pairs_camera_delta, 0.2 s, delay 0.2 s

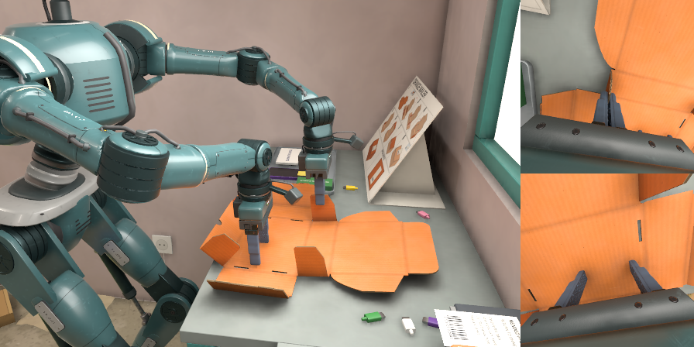R -1 157 956, 7 93 37, -21 38 -90, 76. L 141 59 1057, 8 92 37, -23 38 -90, 2. Base. Camera 519, -1 -93 -37

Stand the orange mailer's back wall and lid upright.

R: position x=-2 y=+16 z=+3 rotation rx=-0.2 ry=+1.6 rz=+0.9 grip=-1 | L: position x=-40 y=-5 z=+6 rotation rx=-2.1 ry=+3.0 rz=-6.6 grip=+1 | base forward=+0 left=+0 turn_left=+0.0
